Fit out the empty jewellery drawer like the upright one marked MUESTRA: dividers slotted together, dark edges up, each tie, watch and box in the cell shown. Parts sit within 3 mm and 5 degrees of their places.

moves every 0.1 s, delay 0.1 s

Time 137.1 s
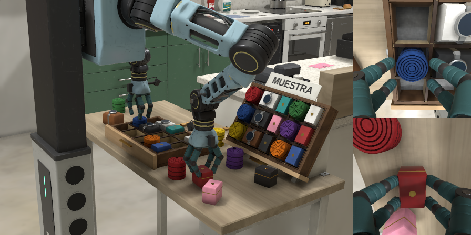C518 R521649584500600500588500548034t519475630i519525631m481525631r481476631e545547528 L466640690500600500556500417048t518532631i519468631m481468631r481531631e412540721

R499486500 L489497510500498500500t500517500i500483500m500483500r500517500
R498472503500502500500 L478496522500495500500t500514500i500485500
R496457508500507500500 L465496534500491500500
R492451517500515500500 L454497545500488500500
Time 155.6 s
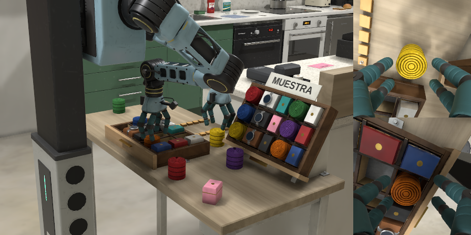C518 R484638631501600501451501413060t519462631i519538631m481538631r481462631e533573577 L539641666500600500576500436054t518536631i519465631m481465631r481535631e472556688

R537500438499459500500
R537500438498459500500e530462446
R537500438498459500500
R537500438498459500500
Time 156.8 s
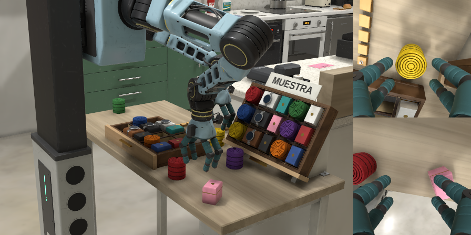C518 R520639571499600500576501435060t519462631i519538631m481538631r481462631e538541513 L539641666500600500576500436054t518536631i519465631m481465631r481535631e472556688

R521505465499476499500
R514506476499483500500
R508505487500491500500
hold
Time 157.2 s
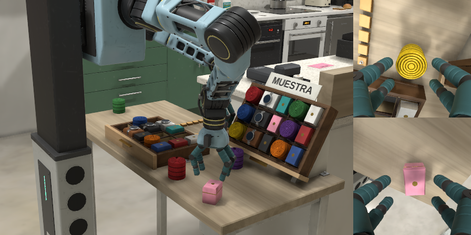C518 R527640560499600499590500457060t519462631i519538631m481538631r481462631e529535503 L539641666500600500577500436054t518536631i519465631m481465631r481535631e472556688

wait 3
R499499500
hold
L498499501
hold
hold
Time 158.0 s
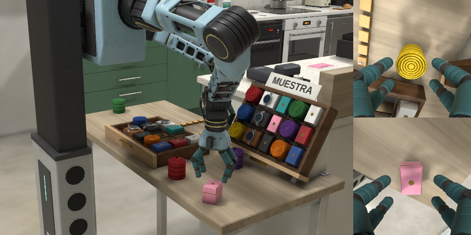C518 R528641559499600500591500459060t519462631i519538631m481538631r481462631e528534502 L539641666500600500576500436054t518536631i519465631m481465631r481535631e472556688

hold
hold
L499507501
L499515501
L498520501
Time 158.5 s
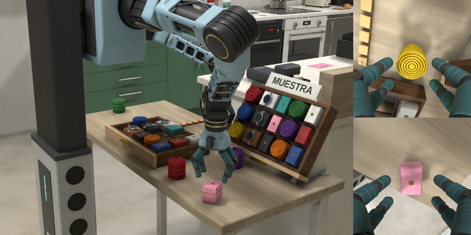C518 R528641559499600500591500459060t519462631i519538631m481538631r481462631e528534502 L539641667500600500577500436054t518536631i519465631m481465631r481535631e472556688

L498520501
L498514501
hold
hold
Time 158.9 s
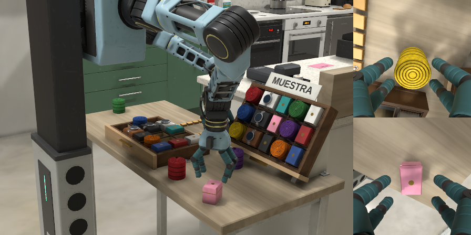C518 R528641559499600500591500459060t519462631i519538631m481538631r481462631e528534502 L539648667499600500577500436054t518536631i519465631m481465631r481535631e472559685

hold
hold
Lt500495500i500505500m500505500r500495500
hold
Lt500495500i500505500m500505500r500495500
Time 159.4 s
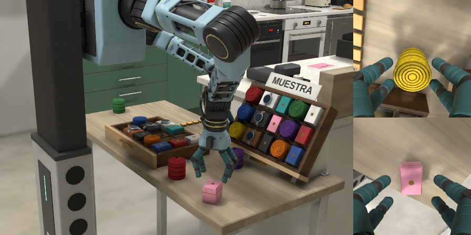C518 R528641559499600500591500459060t519462631i519538631m481538631r481462631e528534502 L539648667500600500576500436053t518535631i519465631m481465631r481535631e472559684

Lt500495500i500505500m500505500r500495500
Lt500495500i500505500m500505500r500495500
Lt500494498i500509498m500509498r500491498
Lt500483495i500525492m500526492r500474492
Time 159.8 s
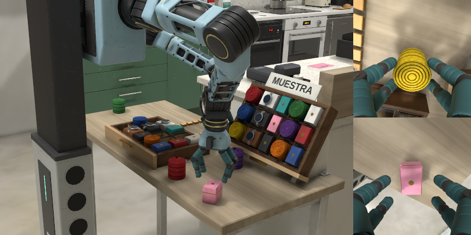C518 R528641559499600500591500459060t519462631i519538631m481538631r481462631e528534502 L539648667500600500577500436041t518529631i519471631m481470631r481530631e472559684

Lt500474490i500538483m500539483r500461483
L498494500t500476491i500536484m500537484r500464484
L498486500t500480493i500532486m500533486r500468486
L495472501t500483495i500529489m500529489r500471489
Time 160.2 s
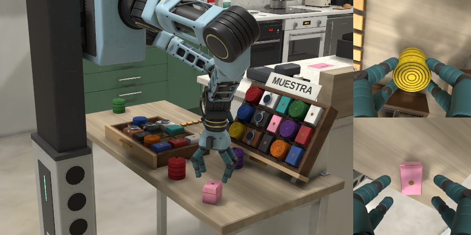C518 R528641559499600500591500459060t519462631i519538631m481538631r481462631e528534502 L539648667500600500577500436036t519526630i519474631m481473631r481526631e472559685

L489458501500501500500t500484495i500527490m500527490r500474490
L475452504500502500500t499485496i500525491m500526491r500475491
L458454506500504500500t499486497i500524492m500525492r500476492
L442465509500505500500m500524492r500477492
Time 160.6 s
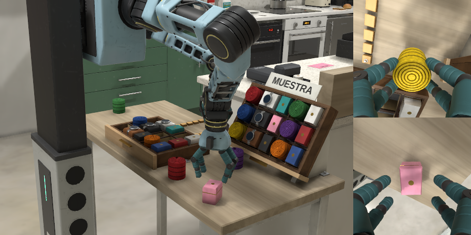C518 R528641559499600500591501459060t519462631i519538631m481538631r481462631e528534502 L536637667500600500576500435036t519526630i519473631m481473631r481527631e469553693

L430478510500506501500t500486496i500523492
L425489511500507501500t500487497i500522493m500523493r500478493
L422495511499507502500i500521493m500522493r500479493
L422498511499507501500t499488496m500521493
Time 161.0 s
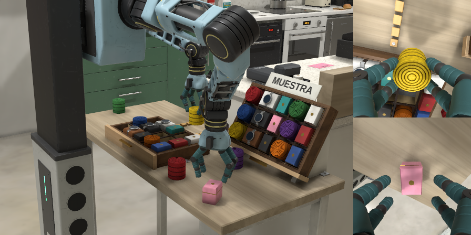C518 R527641559499600500591500459060t519462631i519538631m481538631r481462631e528534502 L516628670501600501572500430036t519526630i519473631m481473631r481527631e455547709

L422500510499507501500t499488497i500520494r500480494
L422500510500507501500m500520494
L422500510500507502500i500521493m500522493r500478493
L422500511500507502500
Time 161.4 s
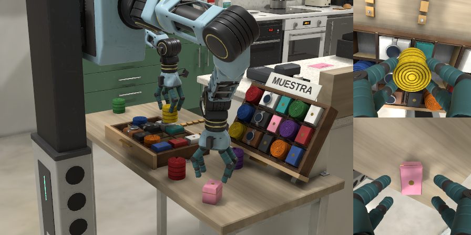C518 R528641559499600500591500459060t519462631i519538631m481538631r481462631e528534502 L492628674502600500566499425037t519526630i519473631m481473631r481527631e435545718

L423501511500507502500
L427501509500506501500
L434501508500505501500
L447502506500504501500
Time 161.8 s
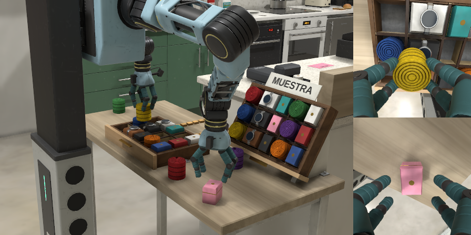C518 R527641559499600500591500459060t519462631i519538631m481538631r481462631e528534502 L467628678501600501560500420037t519526630i519473631m481473631r481527631e412541720

L461504505500503501500
L475504503500503501500
hold
L494501500
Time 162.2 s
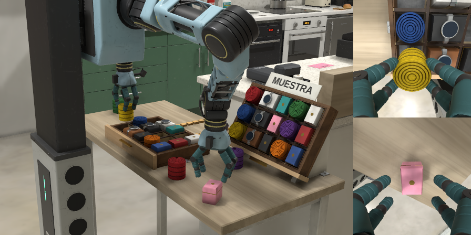C518 R527641559499600500591500459060t519462631i519538631m481538631r481462631e529535502 L452629680501600500557500418037t519526630i519473631m481473631r481527631e396537717

hold
hold
hold
hold
hold
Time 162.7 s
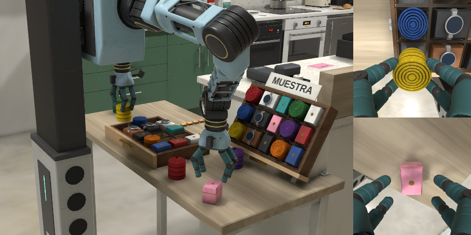C518 R527641559499600500591500459060t519462631i519538631m481538631r481462631e529535502 L451629680500600501556500417037t519526630i519473631m481473631r481527631e395537717

hold
L500500499
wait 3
R498504499500499499500t500504500i500495500m500495500r500504500 L499505500
R498510499t500508500i500489499m500489499r500511499 L500513500499499501500
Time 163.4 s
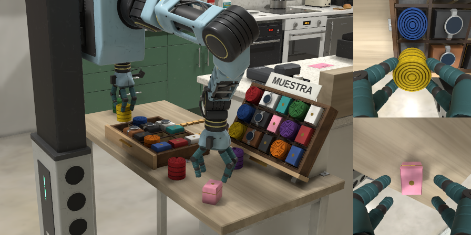C518 R527641559499600500591500459060t519462631i519538631m481538631r481462631e529535502 L451629680500600501556500417037t519526630i519473631m481473631r481527631e396537717

R498516499t500504500i500496500m500496500r500504500 L500523500
R499520500t500511498i500484497m500484497r500516497 L500529499e519511504
R499519500t500498500i500502500m500502500r500498500 L499531500e519512503
R499515500m500503501 L499529500e517510503
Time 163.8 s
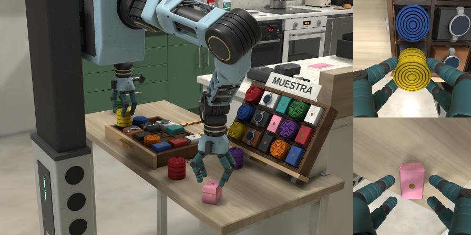C518 R527645559500600500591500460045t519469630i519530631m481530630r481470631e531537505 L451636680499600500557500418037t519526630i519473631m481473631r481527631e399540718

R499509500 L499523500
Rm500504501 L499517499
L499510499
hold
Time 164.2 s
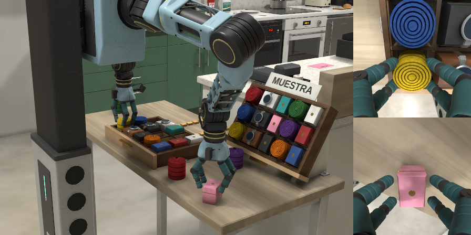C518 R527649559500600500591500460051t519466631i519533631m481532631r481467631e533539507 L452644680499600500557500418037t519526630i519473631m481473631r481527631e405543719

L499501500
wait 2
Rt500505500i500495500m500495500r500505500 Lt500494498i501511497m501512497r501489497
Lt500501500i500501500m500501500r500501500
Rm500495500 Lt500502500i500498500m500498500r500502500
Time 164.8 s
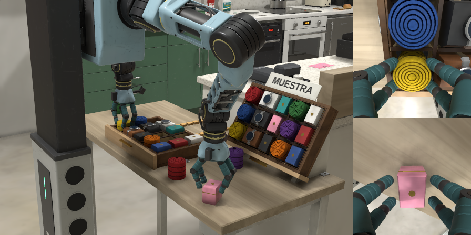C518 R527649559500600500591500460051t519466631i519533631m481533631r481467631e533539507 L451645680499600500557500418037t519526630i519473631m481473631r481527631e405543719

Rt500505500i500495500m500495500r500505500 Lt500503500i500496500m500496500r500503500
Ri500495500m500495499r500504500
Rt500504500r500504500 Lt500502500
Rt500509498i500485496m500484495r500515496 Lr500501500
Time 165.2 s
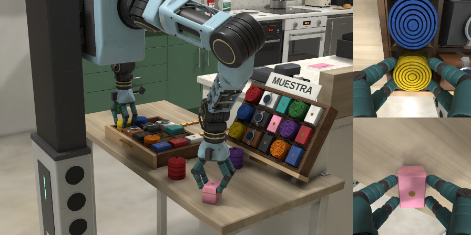C518 R527649559500600500591500460038t519473631i519527631m481527631r481473631e533539507 L451645680499600500557500418044t519530630i519470631m481470631r481531631e405543719

Rt500520493i500469488m500468487r500531488 Li500499500
Rt500527488i500460479m500459478r500540479 Lt500501500m500499500r500501500
Rt500524490i500463482m500462482r500538482 Li500499500
R499495500t500522492i500465484m500465484r500535484 L499496500
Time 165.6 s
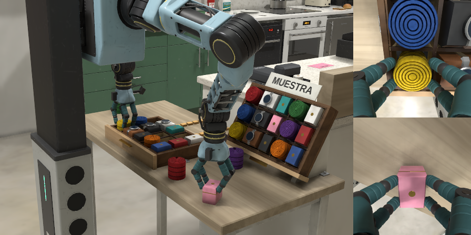C518 R527649559500600500591500460034t519475630i519525631m481525631r481475630e533539507 L451645680499600500557500418046t519531630i519469631m481469631r481531631e405543719

R499487500t500520493i500467485m500466485r500533485 L499488500
R498474503i500468485m500467485r500532486 L502477502
R495460508500501500500t500519493i500468486m500468486r500531486 L507467505
R490453519500503500500i500469486 L518465514
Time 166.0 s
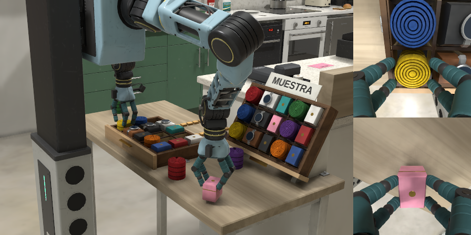C518 R527646559500600500591500460034t519475630i519525631m481525631r481475630e531537505 L452642681499600500557500418047t519532630i519468631m481468631r481532631e403542719

R484455534500506501500r500531487 L532469524
R479465548500508501500 L544478534500500499500
R475477559501509502500 L552488539
R473487565501510501500 L552495539e535497507
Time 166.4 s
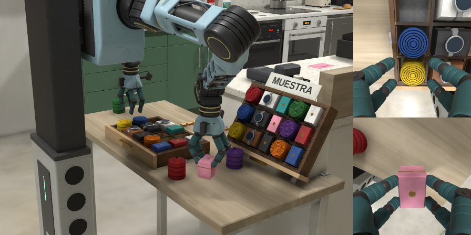C518 R523632568500600500589500455034t519475630i519525631m481525631r481475630e531535505 L460632687500600500557500418047t519532630i519468631m481468631r481532631e403538719

R471494568501511501500 L547499535e534498506
R470497568501511501500 L537501528
R469499567501511502500 L527502521
R468499567502511502500 L516503513
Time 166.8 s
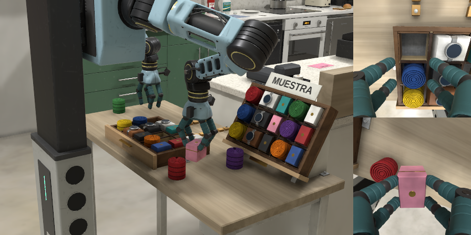C518 R515629590499600500583501444034t519475630i519525631m481525631r481475630e544545525 L476631699500600499557500418047t519532630i519468631m481468631r481532631e414538721

R469499567502511501500 L508502506
R469499568502511501500
R470498568502511501500
R470499568502511501500
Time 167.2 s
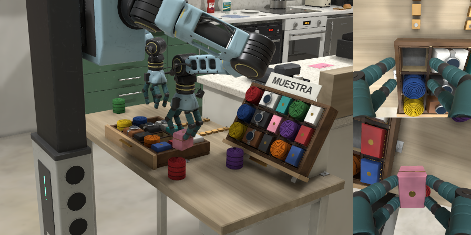C518 R505629612498600501576503435034t519475630i519525631m481525631r481475630e548556550 L481632702500600499557500418047t519532630i519468631m481468631r481532631e417538721

R470499567502511501500
R471499567503511501500
R471499566503511501500
R473500562503510501500
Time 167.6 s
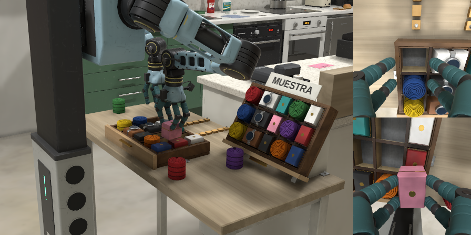C518 R496629635496600503567504426034t519475630i519525631m481525631r481475630e542562572 L481632702500600500557500418047t519532630i519468631m481468631r481532631e417538721

R476501555502509500500
R481502544502507500500
R487503532502505500500
R492503519502503500500
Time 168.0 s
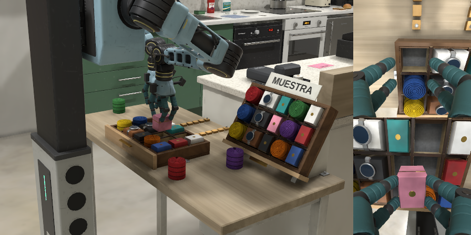C518 R488629654496600504558505419034t519475630i519525631m481525631r481475630e532565589 L480632702500600500557500418047t519532630i519468631m481468631r481532631e417538721

R497503509
hold
hold
hold
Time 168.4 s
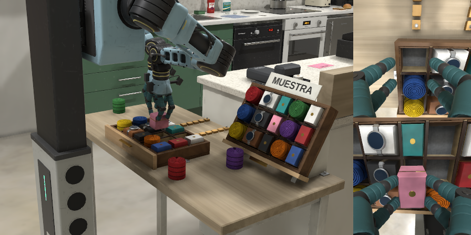C518 R486630660496600505556506417034t519475630i519525631m481525631r481475630e529565593 L481632702500600500557500418047t519532630i519468631m481468631r481532631e417538721

hold
R501505499
R502512499500500501500
R502522498
R501529498
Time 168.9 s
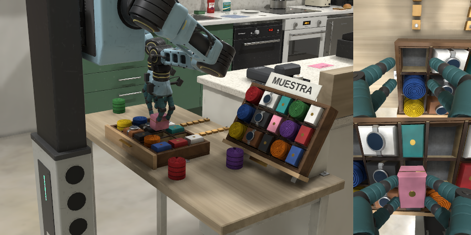C518 R486632660496600505556507418034t519475630i519525631m481525631r481475630e529566592 L480632702500600500557500418047t519532630i519468631m481468631r481532631e417538721

R501531498
R500529499
R500523499
R500517499
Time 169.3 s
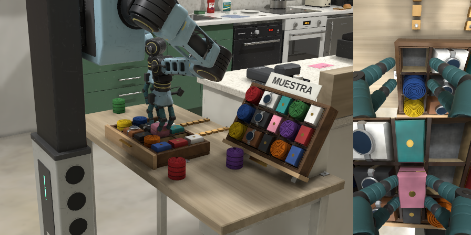C518 R486640660495600505556507417034t519475630i519525631m481525631r481475630e526569592 L481632702500600500557500418047t519532630i519468631m481468631r481532631e417538721

R500510498
hold
hold
hold
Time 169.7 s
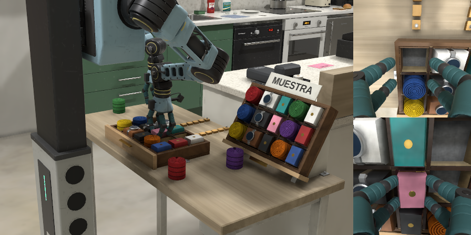C518 R486646660495600505556507418034t519475630i519525631m481525631r481475630e525570592 L481632702500600500557500418047t519532630i519468631m481468631r481532631e417538721

hold
Rt500510498i500483495m500483495r500517495 Lt500504500i500496500m500496500r500504500
Rt500501500i500501500m500501500r500501500
Rt500498500i500502500m500502500r500498500
Rt500497500i500503500m500503500r500497500
hold
